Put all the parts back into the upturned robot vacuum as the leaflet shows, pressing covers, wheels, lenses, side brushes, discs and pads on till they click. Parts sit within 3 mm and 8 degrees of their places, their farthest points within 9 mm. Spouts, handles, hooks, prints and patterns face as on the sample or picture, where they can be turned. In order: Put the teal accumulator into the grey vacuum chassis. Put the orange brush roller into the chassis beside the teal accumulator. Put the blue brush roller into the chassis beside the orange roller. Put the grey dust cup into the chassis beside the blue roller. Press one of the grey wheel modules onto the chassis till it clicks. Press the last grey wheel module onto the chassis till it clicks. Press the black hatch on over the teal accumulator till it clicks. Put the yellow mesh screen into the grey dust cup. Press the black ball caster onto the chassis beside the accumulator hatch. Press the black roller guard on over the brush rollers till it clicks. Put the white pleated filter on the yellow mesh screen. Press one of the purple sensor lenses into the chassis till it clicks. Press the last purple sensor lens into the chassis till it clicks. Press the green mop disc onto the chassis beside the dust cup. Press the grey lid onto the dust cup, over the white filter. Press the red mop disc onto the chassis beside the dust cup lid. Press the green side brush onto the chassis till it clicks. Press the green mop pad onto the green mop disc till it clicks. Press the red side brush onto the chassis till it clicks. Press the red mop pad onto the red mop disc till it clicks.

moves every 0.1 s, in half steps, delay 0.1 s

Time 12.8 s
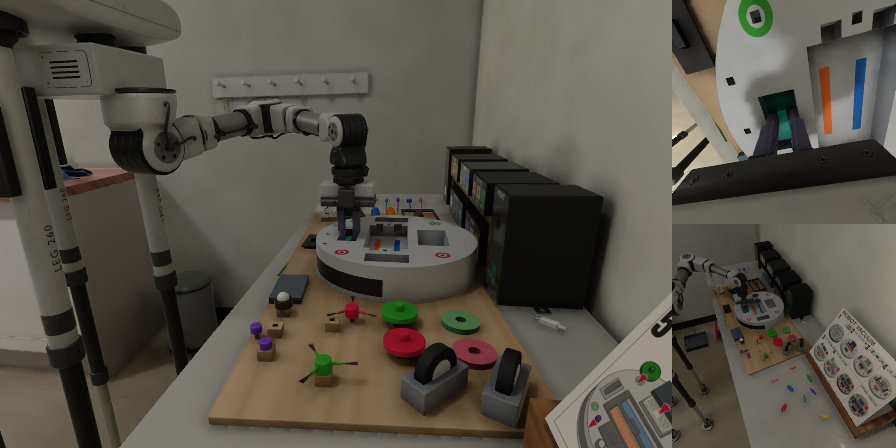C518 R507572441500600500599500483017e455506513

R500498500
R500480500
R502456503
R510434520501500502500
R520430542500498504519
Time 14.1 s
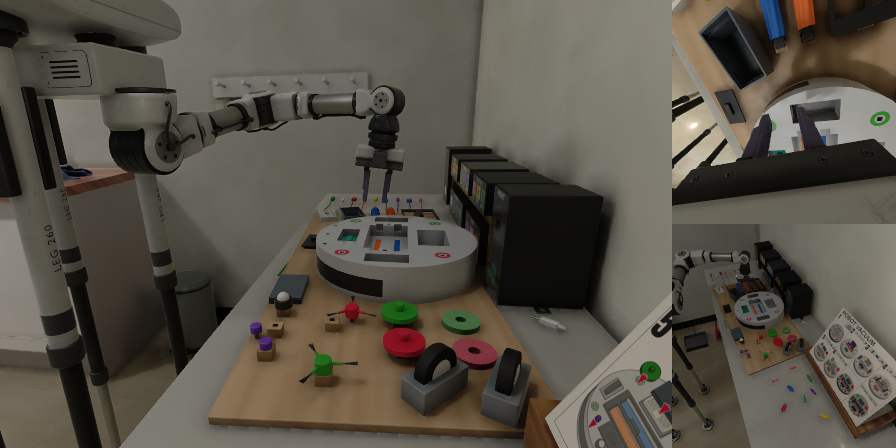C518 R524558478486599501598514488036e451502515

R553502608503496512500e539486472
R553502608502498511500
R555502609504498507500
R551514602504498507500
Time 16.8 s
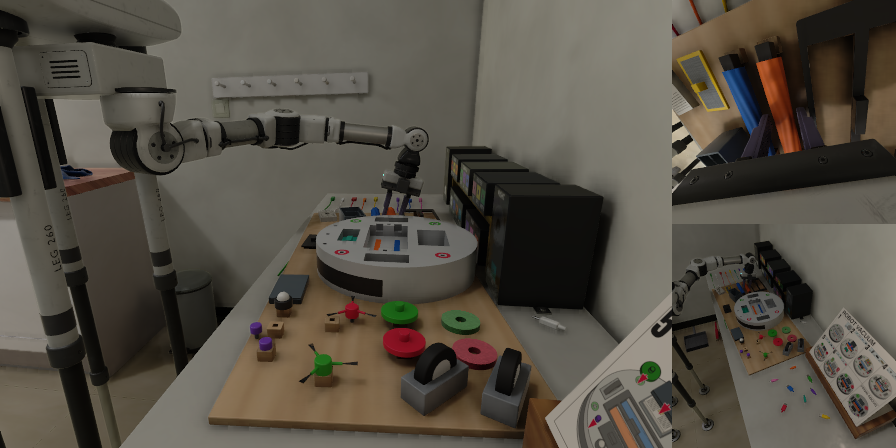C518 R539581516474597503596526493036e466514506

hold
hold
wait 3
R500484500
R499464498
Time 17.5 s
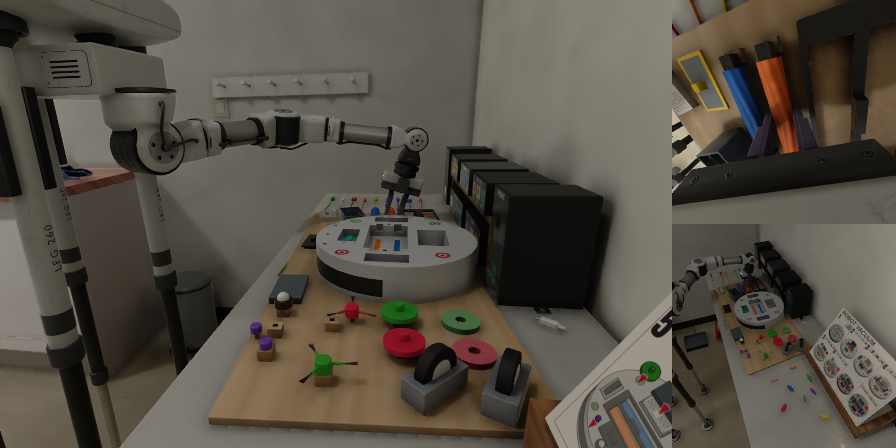C518 R539581517474597503596526493026e465514507

R499440491
R496422477
R487418447500502500500
R479426415498504501500
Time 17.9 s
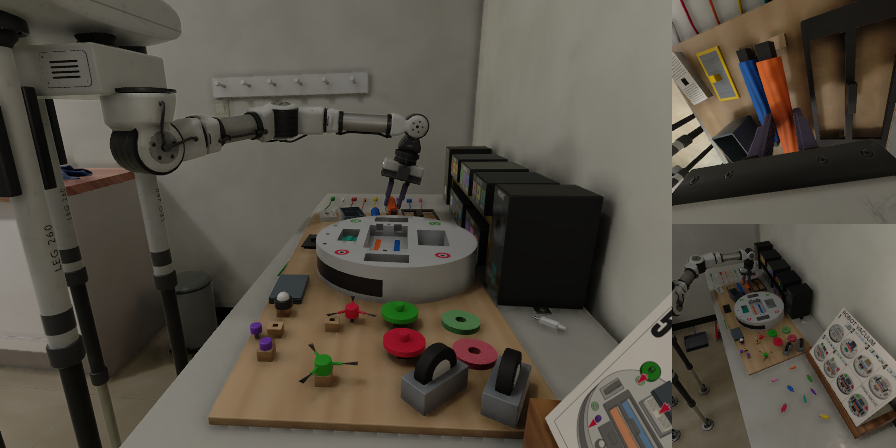C518 R539570514474597503596526493026e464508507

R474452390498504501500
R471476377498504501500
R468494372498504501500
R470498371500506500500
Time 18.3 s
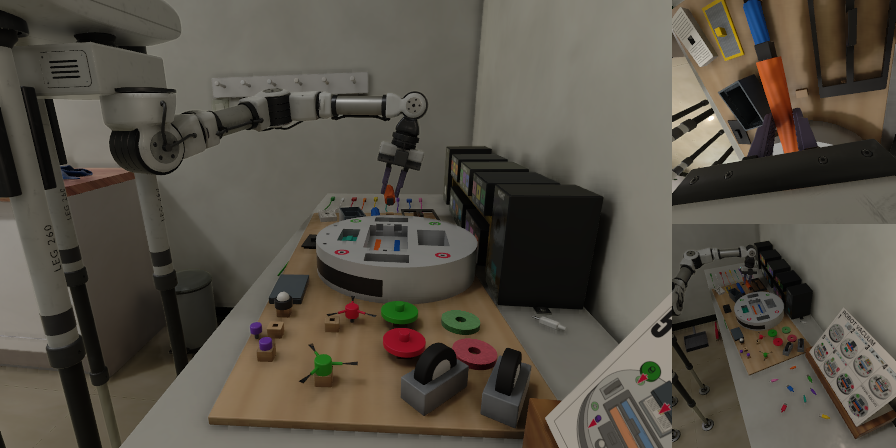C518 R534559493474597503596526490026e461501508

R469500370500506500500
R471502369498504501500
R470502371498504501500
R471502373498504501500
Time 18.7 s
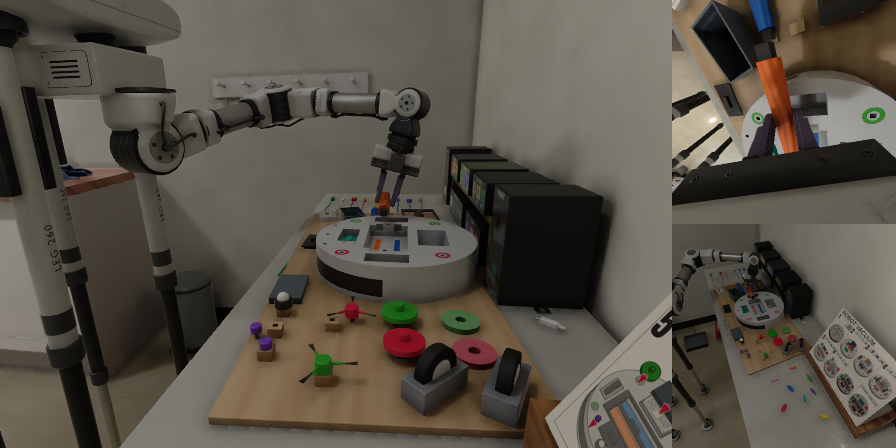C518 R528558467475597505596526486026e463499506

R472510382
R476520398500502500500
R486528436
R494530474
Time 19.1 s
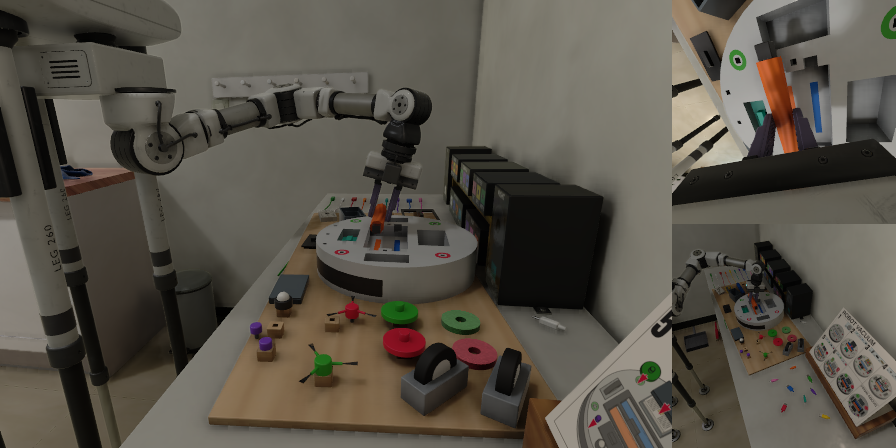C518 R522561442475597505595526484026e471499499

R497520495
R500508500
hold
hold
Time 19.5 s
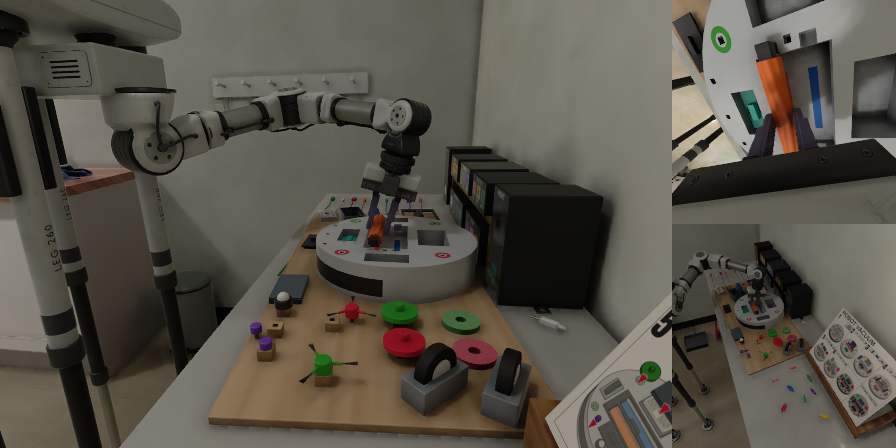C518 R521565439475597505595526484026e473501498

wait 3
R500502500
R498506501
R498510501
R500510500
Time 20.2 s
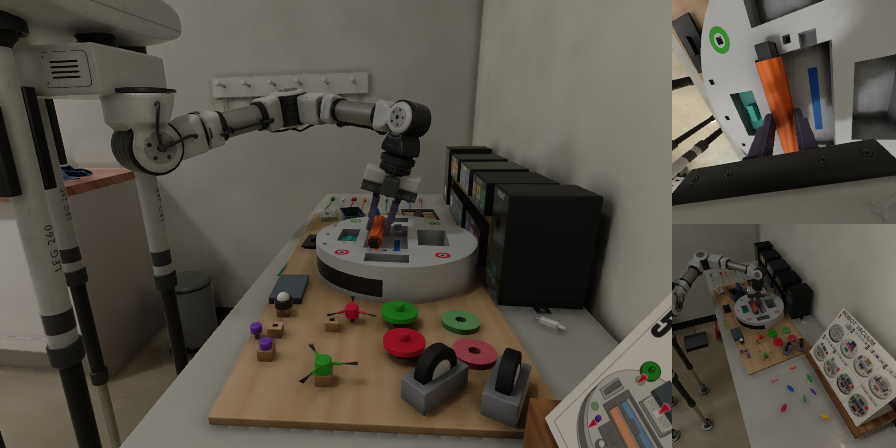C518 R521566439475597505595526484026e473501498

R500506500
hold
hold
hold
R500508500
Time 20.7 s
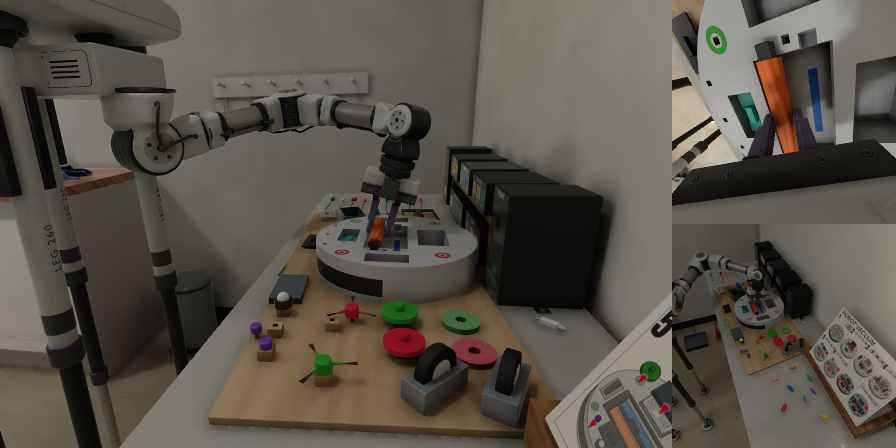C518 R521567439475597505595526484026e473502498

R500514500500500500510
R500512500500500500506
hold
hold
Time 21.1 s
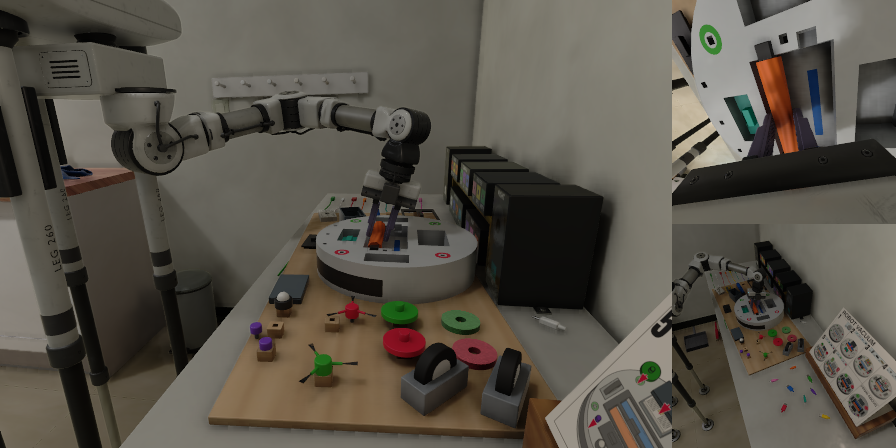C518 R521569439475597505595526484026e473503498

hold
R500500500
R500498500
R503482498
R509464499
R508462514499500498500
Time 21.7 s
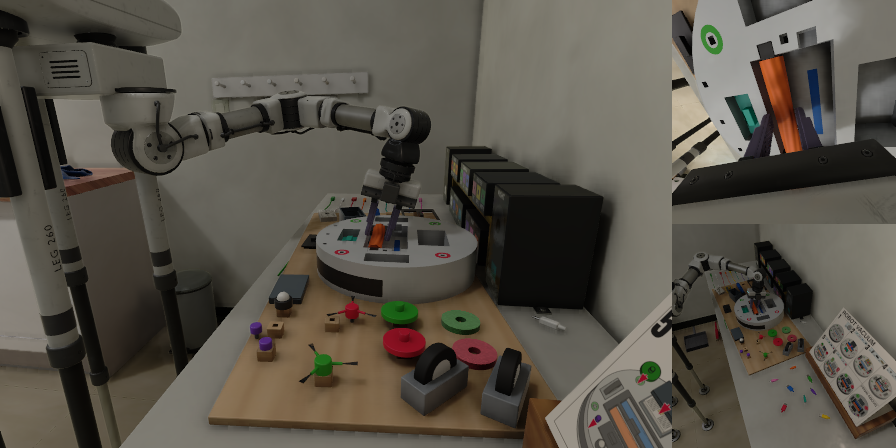C518 R522568439475597505595526484032e473502498

R504472535498500497500
R502484573498498489500
R504494605497496483511
R505498622496494477500
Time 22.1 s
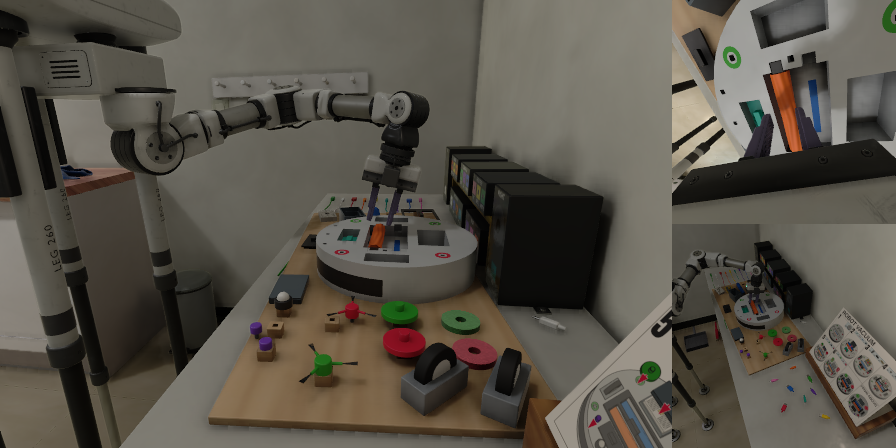C518 R523561446478598504596522484032e468499502

R506500627496494474500
R507502629497494472500
R507500629496496470500
R507500629496496470500
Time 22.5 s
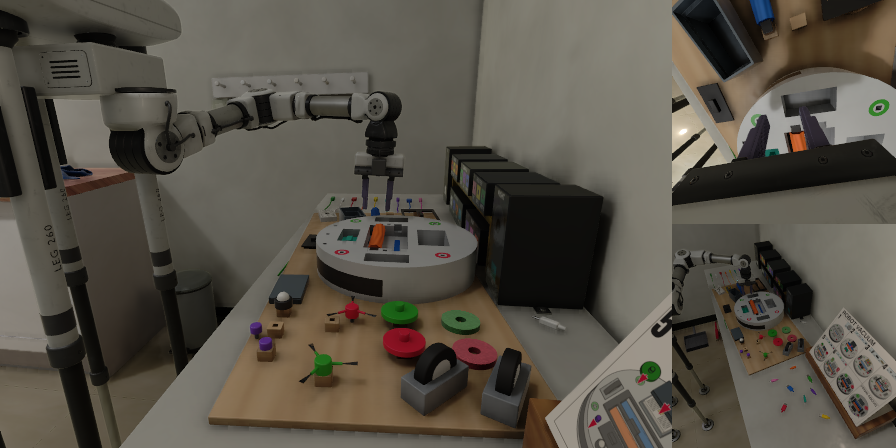C518 R524561472496600501599504488043e448501516

R505500630497494472500
R505500630498494473500
R505506625497496476500
R504526609500496484500
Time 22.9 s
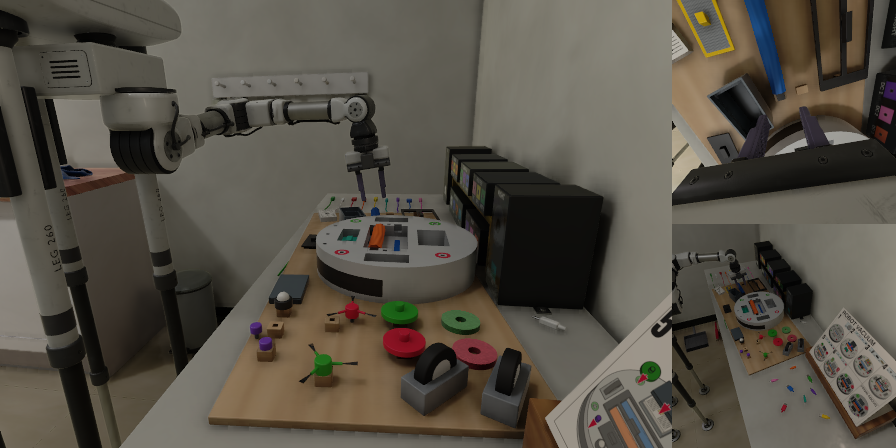C518 R524561499517598498598483492043e428506524

R502546585500498493500
R501550548501500497500
R500540519
R501522502
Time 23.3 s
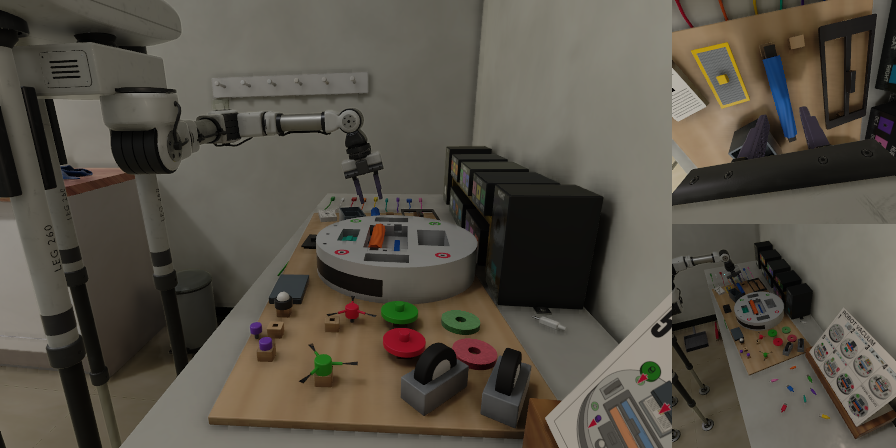C518 R525569518525597498597475493043e421513526

hold
hold
R500500500
hold
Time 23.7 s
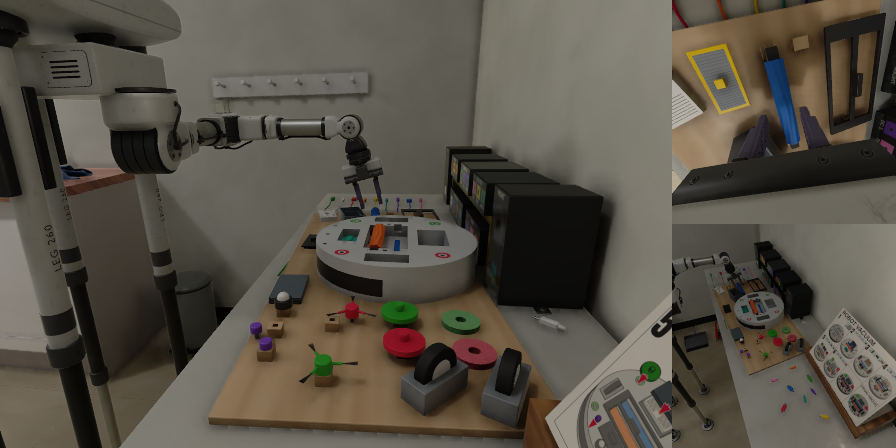C518 R525572518525597498597475493043e421514526

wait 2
R505514497
R511530496
R512536497
R509532499
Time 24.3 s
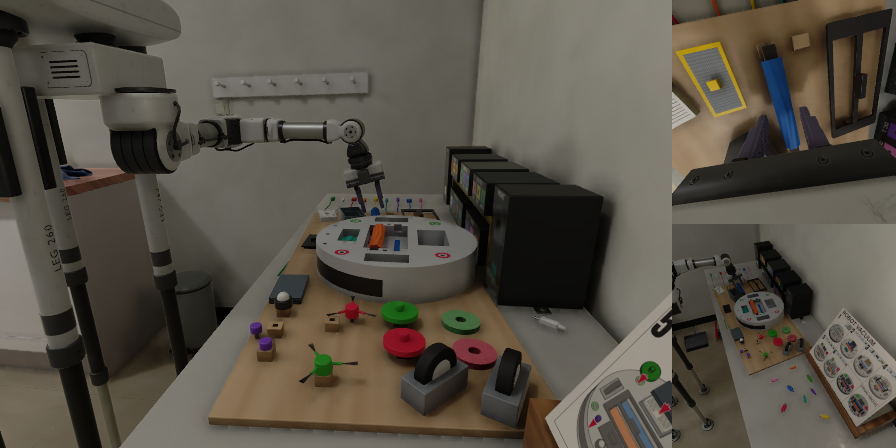C518 R526576517525597498597475493043e422516526

R506526499
R504520500
R503512501
hold
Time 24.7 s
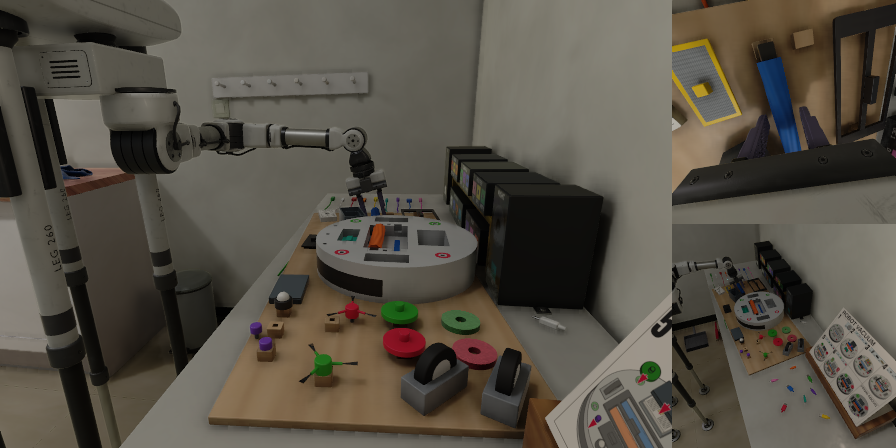C518 R528581517525597498597475493043e424519526

hold
R500500500500500500460
R500500500500500500460
R500500500500500500460
R500500500500500500463
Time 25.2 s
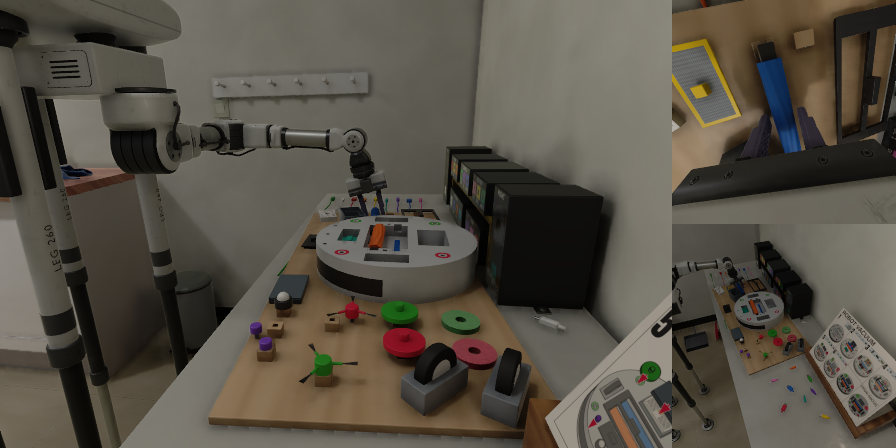C518 R528581517525597498597475493030e424519526

hold
hold
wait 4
R500484500
R501466497
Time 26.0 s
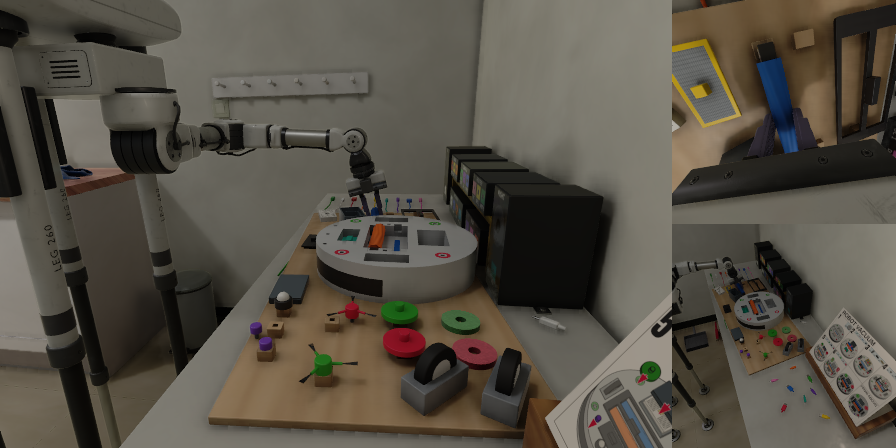C518 R528581517525597498597475493026e424519526

R501444490
R501430474
R502426441500502500500
R505438406500504500500
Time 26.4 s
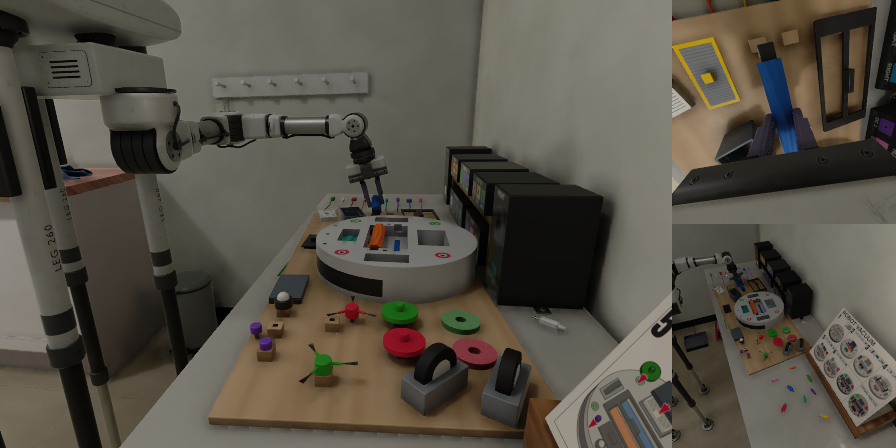C518 R528568514525597498597475493026e424513525

R506462385500506500500
R507484375
R505498371500504500500
R505502371500506500500
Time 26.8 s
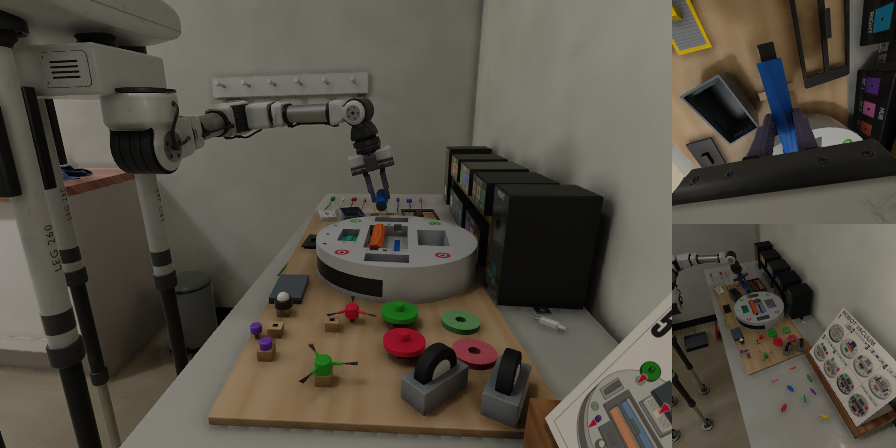C518 R529561489525597498596475490026e430507524

R505500371498506501500
R505500371498506501500
R505500371
R506500373499504498500
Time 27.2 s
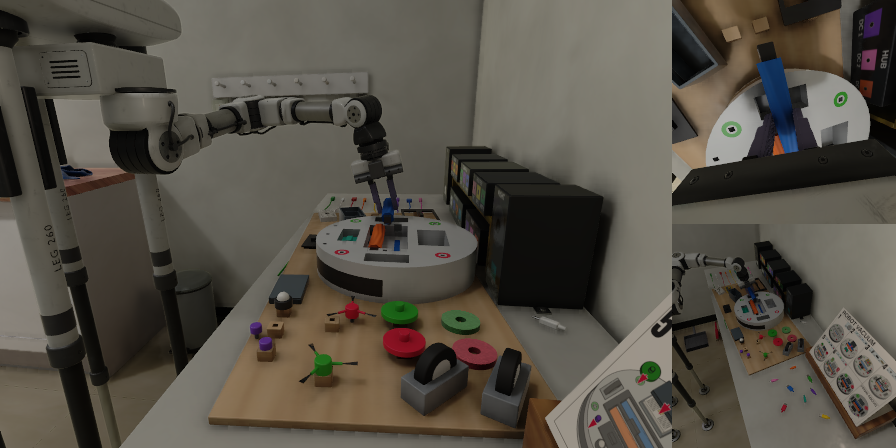C518 R531562462525597497596475486026e443504519

R505500383499504498500
R504504397
R504512432
R501518467
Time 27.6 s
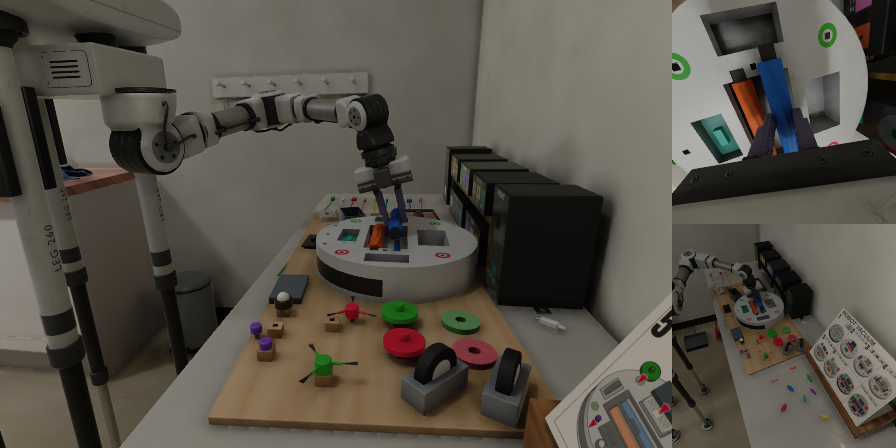C518 R532562439525597497595475484026e458502510

R499514491
hold
R500500500
hold
hold
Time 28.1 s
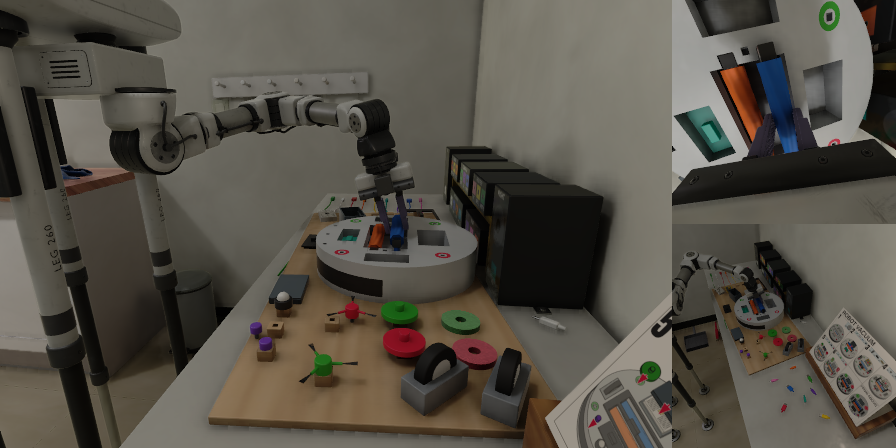C518 R532565437525597496595474484026e461503509

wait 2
R500502500
R500506500
R500510500
R500512500
R500508500
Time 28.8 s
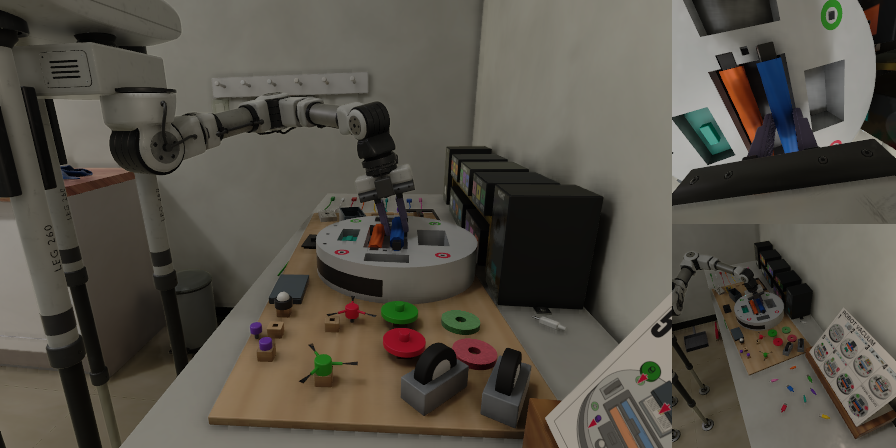C518 R532566437525597496595474484026e461503509

hold
hold
R500498500
R500496500
hold
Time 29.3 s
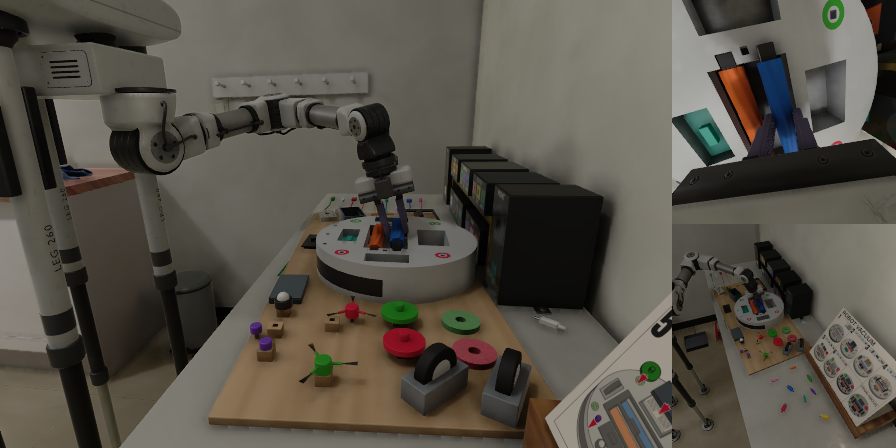C518 R532566437525597496595474484026e461504509

R497498499
R497502499
R500506500
hold
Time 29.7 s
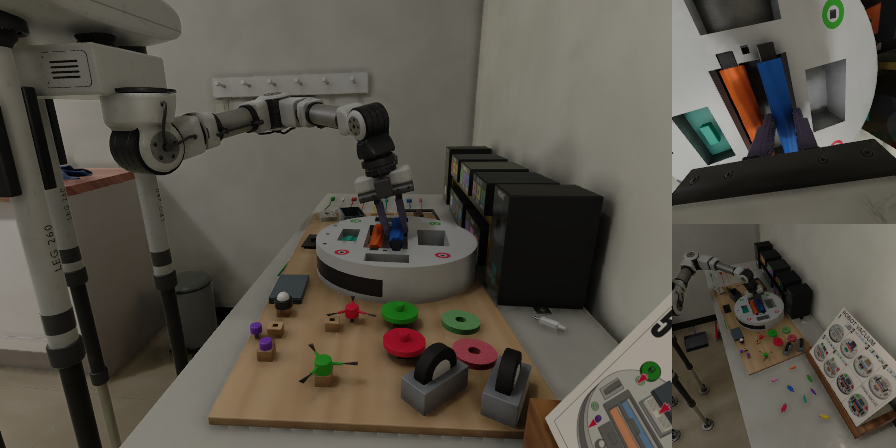C518 R532566437525597496595474484026e461503509

hold
R500500500
R500496500
hold
R503498501
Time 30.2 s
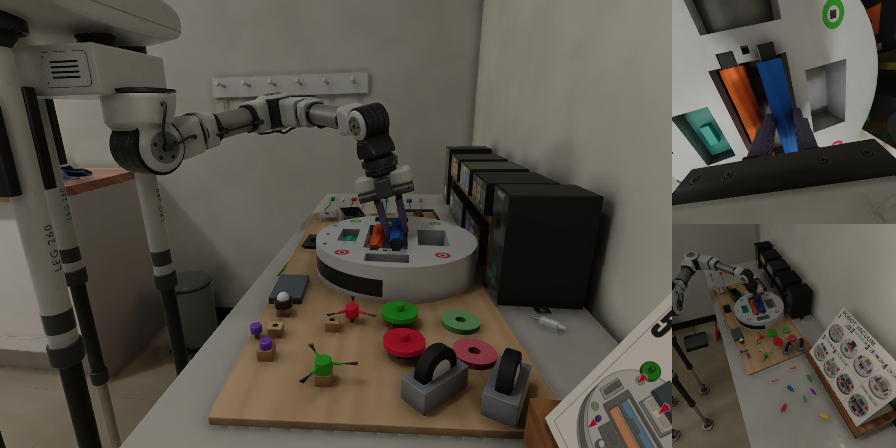C518 R532566437525597496595474484026e461503509

R503504501
R500508500
hold
hold
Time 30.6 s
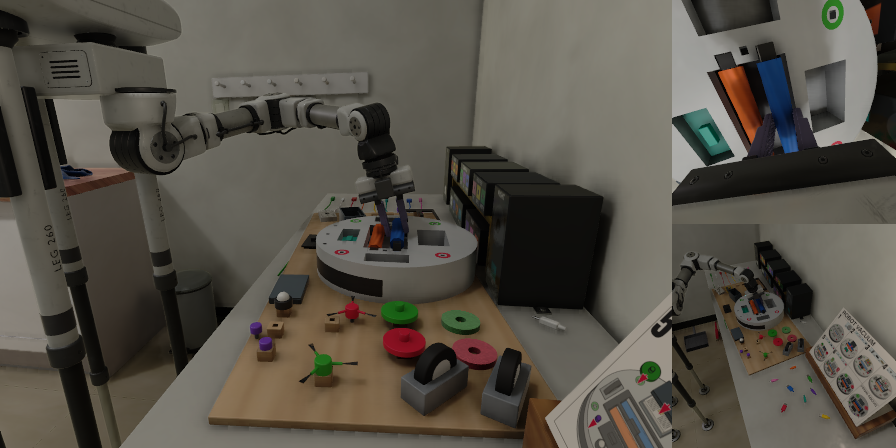C518 R532566437525597496595474484026e461503509

hold
R500498500
R500494500
hold
R498498501
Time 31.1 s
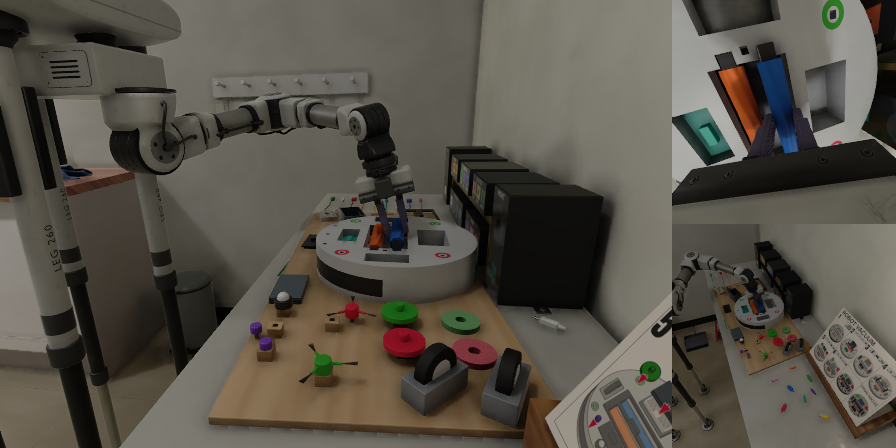C518 R532566437525597496595474484026e461503509

R498504501
R500508500
hold
R500504500
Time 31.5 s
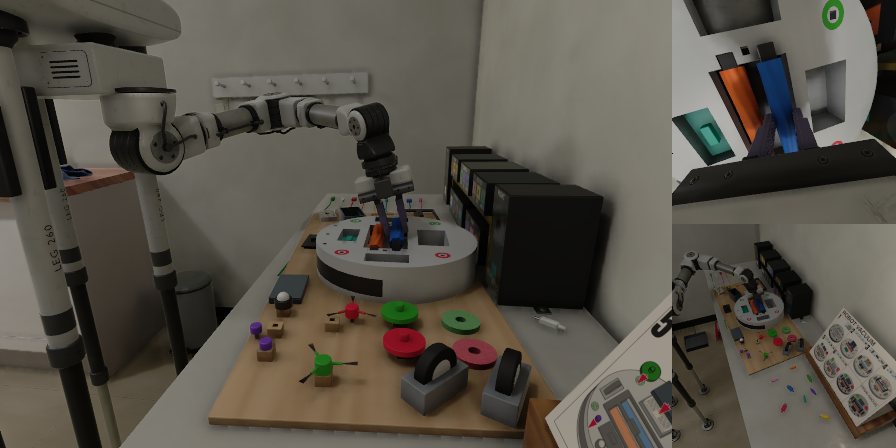C518 R532566437525597497595474484026e461503508

hold
hold
R500506500
R500514500500500500510
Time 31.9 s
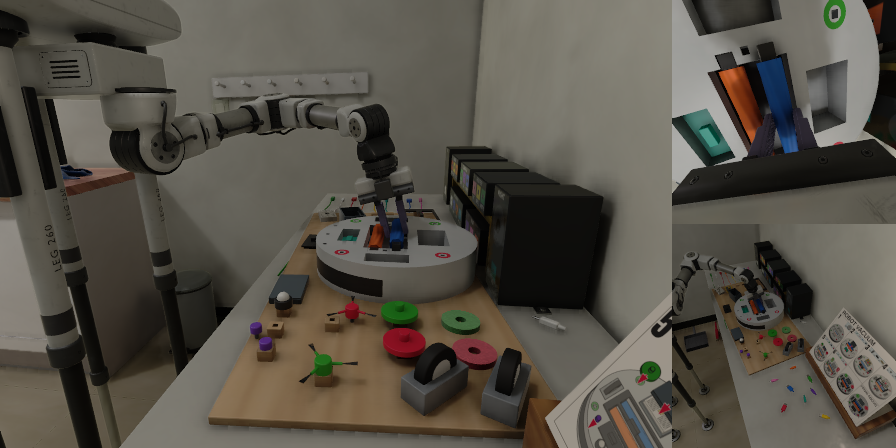C518 R532567437525597496595474484026e461504509

R500512500500500500506
hold
hold
R500496500
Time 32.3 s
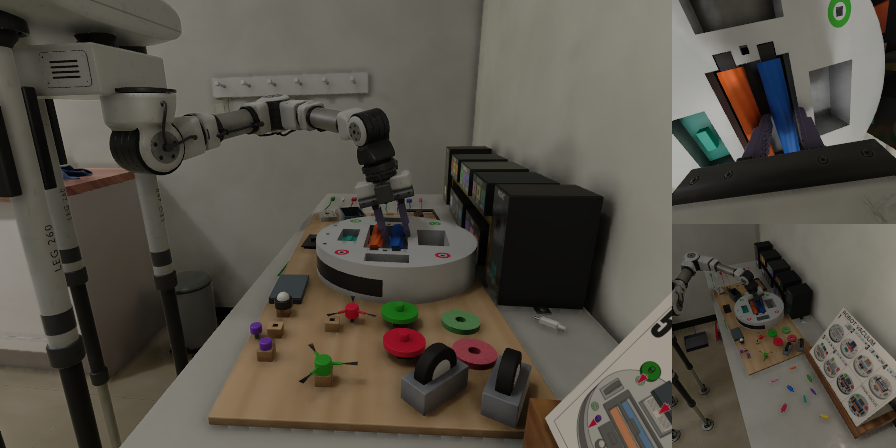C518 R532569437525597496595474484032e461504509

R496482500
R492464502
R491452508
R491452520501498502500
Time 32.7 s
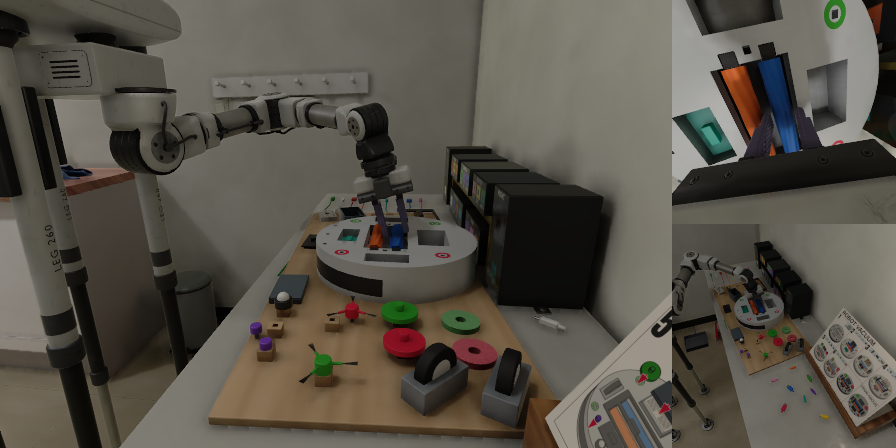C518 R531565437525597496595474484032e460503509

R482468552501494506500e464492521
R473484591502488511540
R463496615500484516540
R460498621501480518540
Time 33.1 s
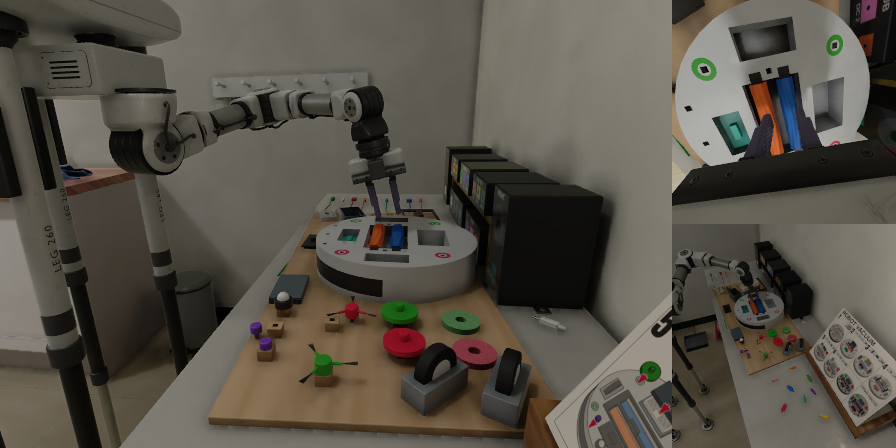C518 R527558448522598498597478488032e452500513

R459502622501478518537
R460502624501476518500
R459502622500478519500
R461502619500482516500
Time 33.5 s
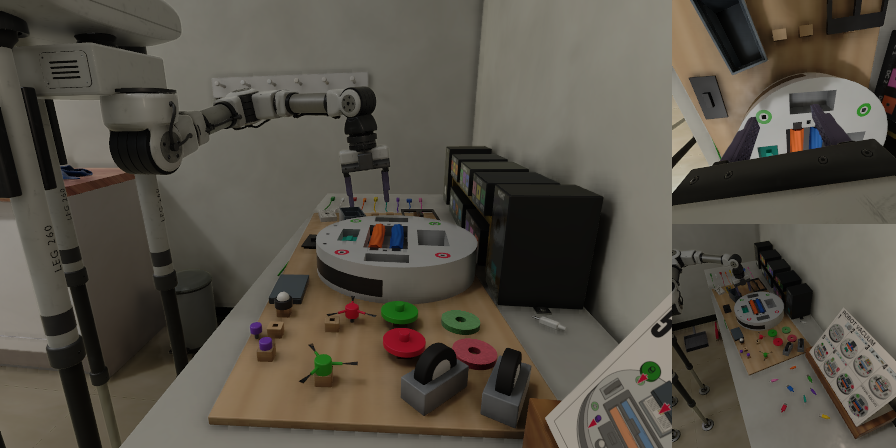C518 R518558473509600500600491504074e437500520

R467512608500488512500
R472524594500492507500
R483532557500496504500
R493530523
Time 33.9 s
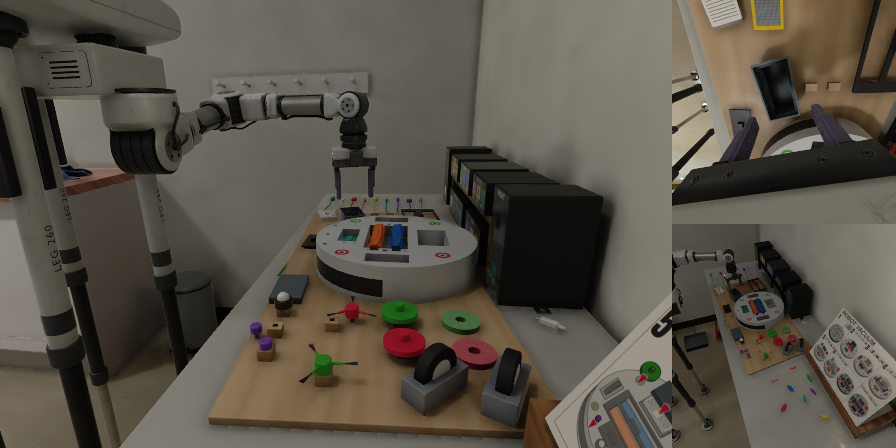C518 R511560496500600500599500513074e426501524

R499520503
hold
hold
hold
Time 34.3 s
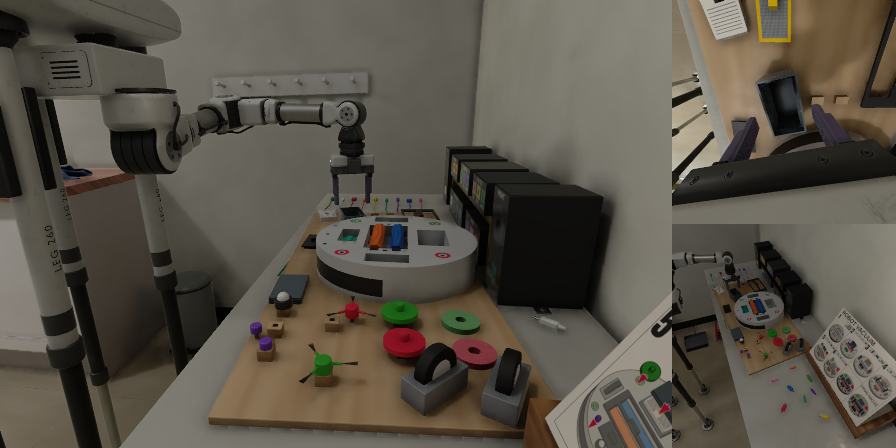C518 R510565499499600500599501514074e424503524

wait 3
R500512500
R500524500
R500530500
R500526500
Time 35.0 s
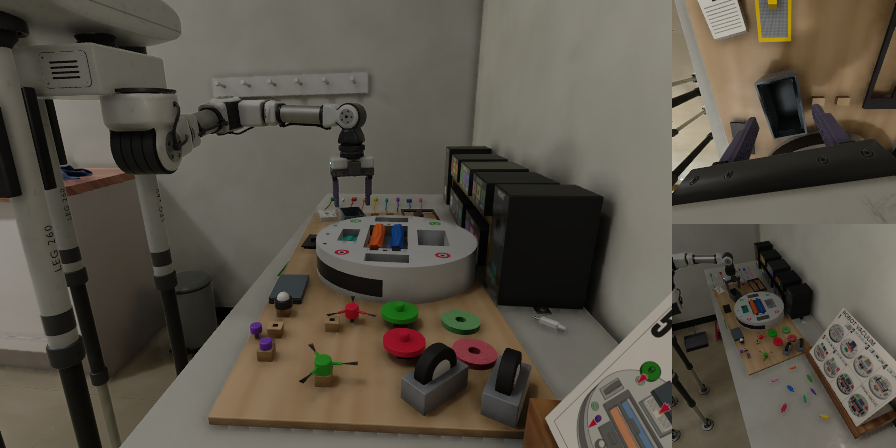C518 R510567499500600500599500514074e425504524

R498520501
R498516501
R500510500
hold
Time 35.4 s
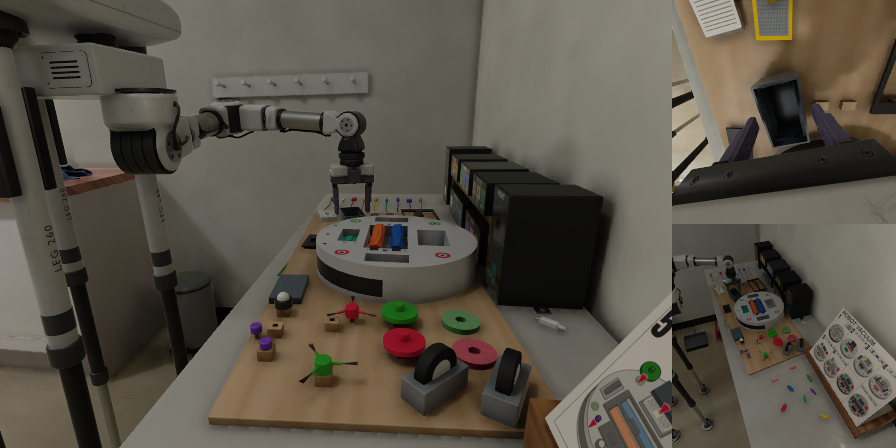C518 R510572499500600500599500514074e425506525

hold
R500500500500500500480
hold
hold
hold
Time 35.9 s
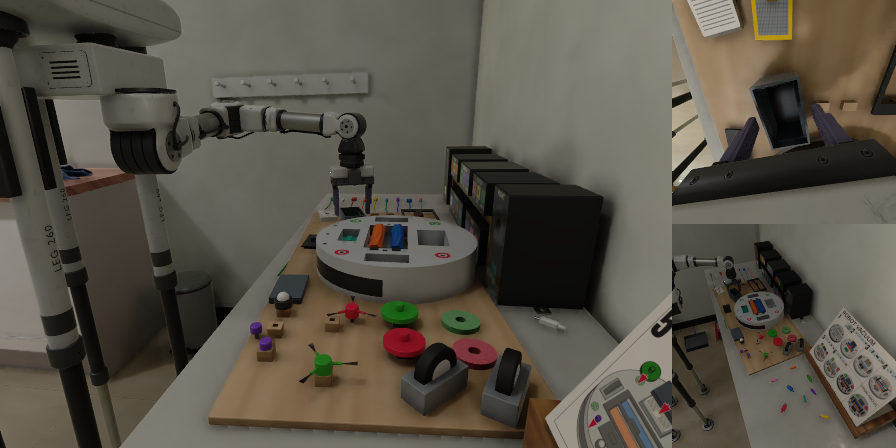C518 R510572499500600500599500514072e425507525

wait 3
R500500500500500500496
hold
hold
R500486500
R500466500
R503440493
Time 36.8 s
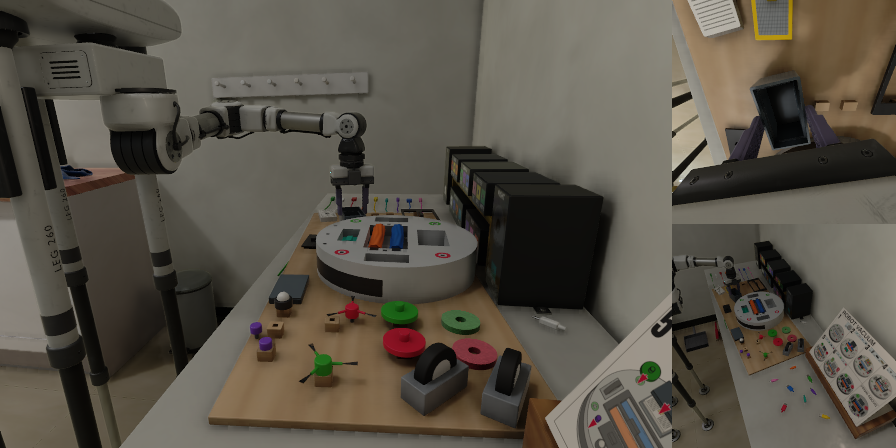C518 R510571499500600500599500514058e425506525

R509422483500502500500
R523412461500506500500
R539414437500512500500
R553436413500514500500
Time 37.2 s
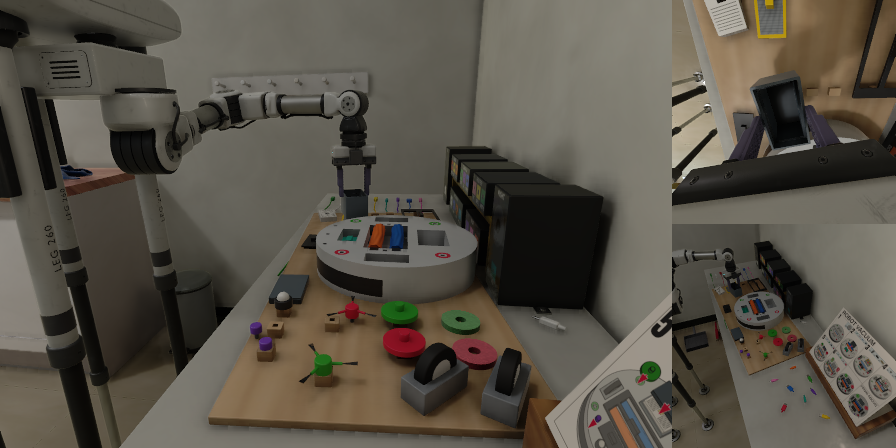C518 R512556495500600500599500512058e427499523

R561462399500516500500
R566484391500516500500
R567494390500518500500
R566500388500518500500
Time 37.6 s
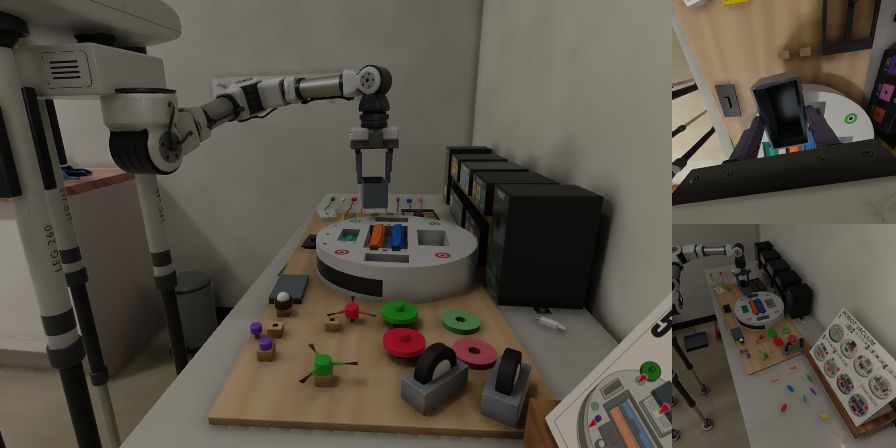C518 R525547475499600501600501501058e445494515

R565500389499516498500
R565500389499516498500
R566502391499514498500
R561510399500510500500
